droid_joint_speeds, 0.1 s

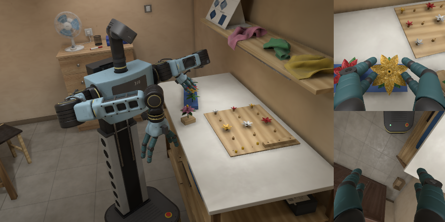R joints 111 33 -96 86 -73 97 143, 504 -139 327, 0 0 -100, 0 100 0, 112, tips 19 -66 131, 19 66 131, -19 66 131, -19 -66 131. L joints 107 79 95 109 -62 -102 -54, -87 604 141, 46 47 -76, 72 -69 0, 51, tips 19 33 131, 19 -34 131, -19 -36 131, -19 36 131. Torso joints 728. Base. Camera 1199 -626 956, -69 53 -48, 64 76 -8

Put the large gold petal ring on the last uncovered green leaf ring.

[0.00, 0.00, 0.00, 0.00, 0.00, 0.00, 0.00, 0.00, 0.000, 0.000, 0.000, 0.000, 0.000, 0.000, 0.000, 0.000, 0.000, 0.000, 0.000, 0.000, 0.04, 0.05, 0.06, -0.05, 0.01, 0.08, -0.05, 0.55, 0.000, 0.000, 0.000, 0.000, 0.000, 0.000, 0.000, 0.000, 0.000, 0.000, 0.000, 0.000, 0.000, 0.000, 0.000, 0.00]
